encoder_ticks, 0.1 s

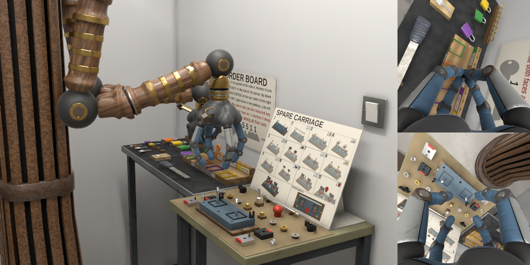R joints 13 -18 -1 130 0 -111 -97, 374 -304 184, 0 0 -100, 10 100 0, 78, tips 0 -49 179, 49 0 179, 0 48 179, -48 0 179. L joints -14 2 -19 92 -39 -94 -76, 576 147 119, 33 55 -77, 16 77 62, 10, tips 0 15 177, 16 2 179, 1 -15 178, -16 1 178. Torso joints 679. Base. Camera -354 -1538 598, 46 86 -23, 88 -47 0
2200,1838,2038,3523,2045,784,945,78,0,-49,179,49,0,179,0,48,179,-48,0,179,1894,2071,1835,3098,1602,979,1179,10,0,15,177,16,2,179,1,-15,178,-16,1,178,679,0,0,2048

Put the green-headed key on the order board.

2200,1838,2038,3523,2045,784,945,78,0,-49,179,49,0,179,0,49,179,-48,0,179,1893,2049,1830,3090,1530,1031,1121,0,0,6,172,-4,0,167,0,2,167,2,0,167,679,0,0,2048
